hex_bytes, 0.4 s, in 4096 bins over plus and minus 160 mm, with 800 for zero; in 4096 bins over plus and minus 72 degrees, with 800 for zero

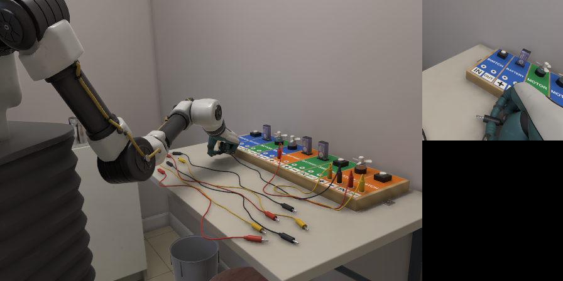R 3 384 1159, -23 92 30, 76 -2 65, 1, tips 19 34 106, 19 55 108, 7 44 66, -10 40 58, -21 40 53. Base. Camera 1261, -1 28 96, 100 5 0

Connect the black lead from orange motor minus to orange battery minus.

5E78CD4757D6587793FFF7FD7FC8047F780D81580180D7E480180B7EF7FD8087F0800800800
